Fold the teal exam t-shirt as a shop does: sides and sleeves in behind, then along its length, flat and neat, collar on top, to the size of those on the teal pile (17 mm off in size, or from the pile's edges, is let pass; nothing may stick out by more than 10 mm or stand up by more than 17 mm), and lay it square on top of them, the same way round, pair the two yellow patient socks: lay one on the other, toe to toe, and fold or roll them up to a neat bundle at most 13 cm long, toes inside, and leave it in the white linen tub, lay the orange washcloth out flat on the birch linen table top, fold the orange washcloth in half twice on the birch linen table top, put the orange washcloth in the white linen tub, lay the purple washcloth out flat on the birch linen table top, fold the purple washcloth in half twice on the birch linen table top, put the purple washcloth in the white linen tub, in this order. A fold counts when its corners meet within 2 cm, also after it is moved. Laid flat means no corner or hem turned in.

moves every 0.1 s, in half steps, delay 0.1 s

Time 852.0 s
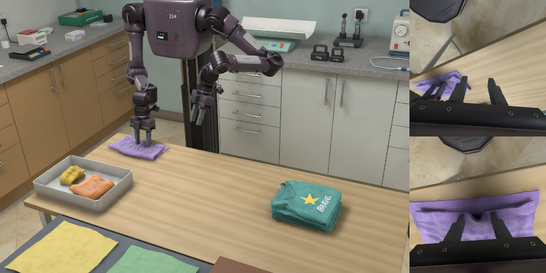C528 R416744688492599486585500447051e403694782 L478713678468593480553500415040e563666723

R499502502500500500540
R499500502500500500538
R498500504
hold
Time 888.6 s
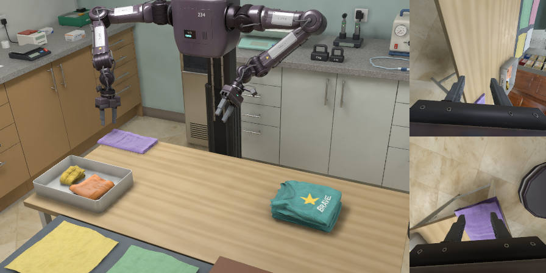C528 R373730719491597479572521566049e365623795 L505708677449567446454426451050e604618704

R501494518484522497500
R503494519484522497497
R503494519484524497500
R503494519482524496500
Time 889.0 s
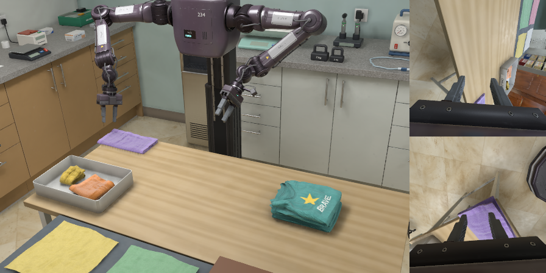C528 R373729722489595470581526552041e366624806 L505708677449567446454426451050e604618704

R505494519482524496500
R505496519482526496500
R505496518482526496500
R505496518482526496500
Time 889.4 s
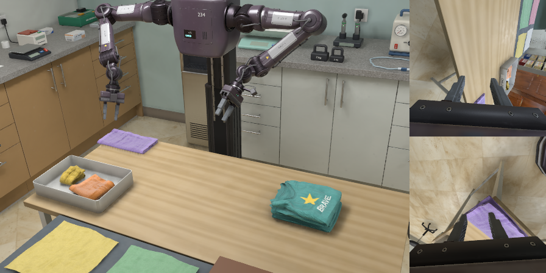C528 R374728727484590459591530528041e368625816 L505708677449567446454426451050e604619704

R504494515479526497500
R506496516479526497500
R506498516481526494500
R505496513480526491500
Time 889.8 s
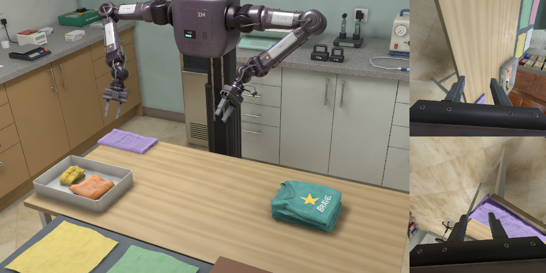C528 R375727730477584450595529505041e371625824 L505708677449567446454426452050e604619704

R503498512480524487500
R505500513479522484500
R506500511477520483500
R506502511475520483500
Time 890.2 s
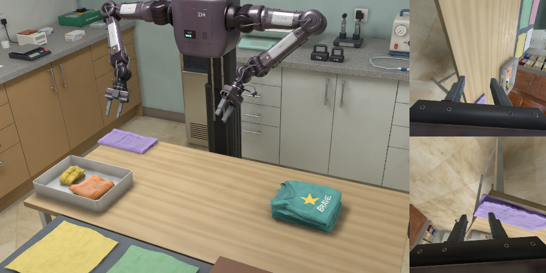C528 R376727732475578442597518483041e373624829 L505708677449567446454426451050e604619704

R504502511477520483500
R506504511478522481500
R506504511478522481500
R504504511479520484500
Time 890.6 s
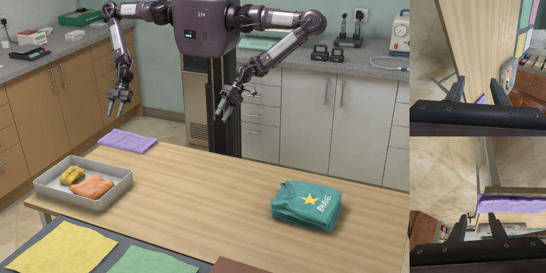C528 R377728734475571434595503468041e374624831 L505708677449567446454426451050e604619704

R503502508486512492500
hold
hold
hold
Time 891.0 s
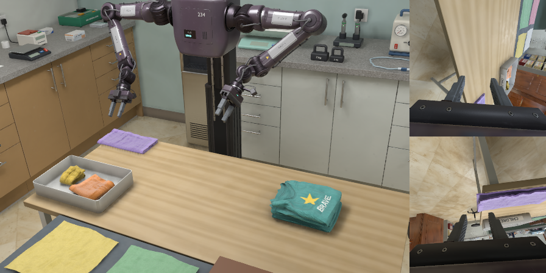C528 R377729736474565429591492459041e373625829 L505708677449567446454426451050e604619704

hold
hold
R502498501
hold
R502498501
R502498501
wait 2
R502502505491508492500
R503504508481518483500
R504506511478522481500
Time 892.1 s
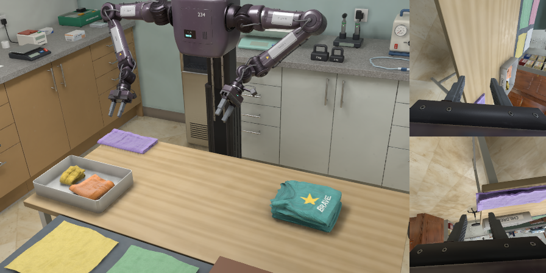C528 R378729736474564428590489457041e373626829 L505708677449567446454426451050e604619704

R505506509477522483500e493526475
R502508510477522483500e494530478
R502508510477520483500e498536480
R502506505477520483500e500538480
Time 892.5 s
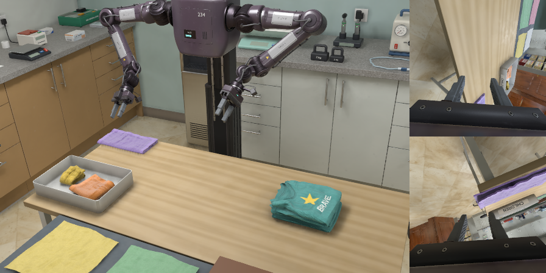C528 R378731738470555422579469447041e371631824 L505708677449567446454426451050e604619704

R504508506479520484500
R502508505479522484500
R502508505478520481500
R503508503478516481500
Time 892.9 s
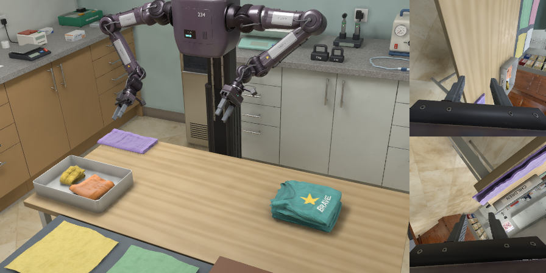C528 R378733739463546419565450442041e371639820 L505708677449567446454426451050e604619704

R504508502478512481500e509532495
R504508500478508481500e512532503
R504508502478508481500
R504508502477508479500
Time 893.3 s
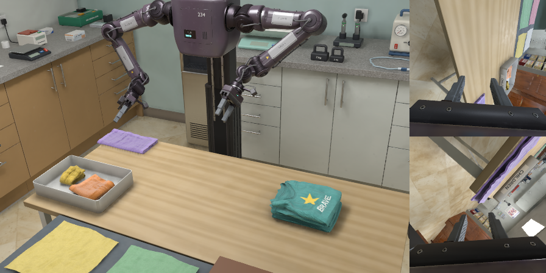C528 R379735739462537415550432447041e373646818 L505708677449567446454426451050e604619704

R504510500478506480500e514530502
R503510499479506482500e518532508
R504510502479506482500e519532506
R504510502479506482500e522534505
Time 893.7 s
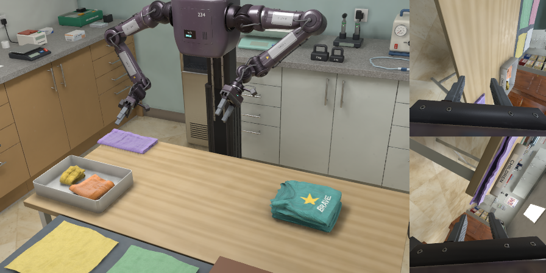C528 R379737739462528412536417458041e376653818 L505708677449567446454426451050e604619704

R504510500479506482500e524534506
R504510500481506483500e523534508
R504510500482506486500e525532509
R503510499482506486500e527532508
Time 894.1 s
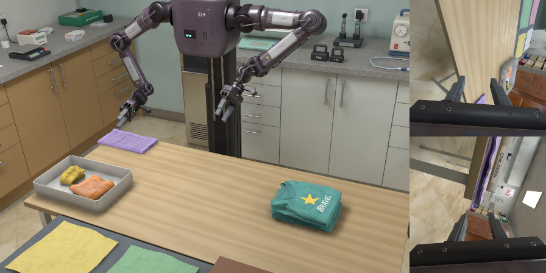C528 R380739738461520410522407470041e381661820 L505708677449567446454426451050e604619704

R503510499482506486500e527530508
R504510500484504487500e526528509
R504508500484504487500e528526510
R503508499486504487500e528524510
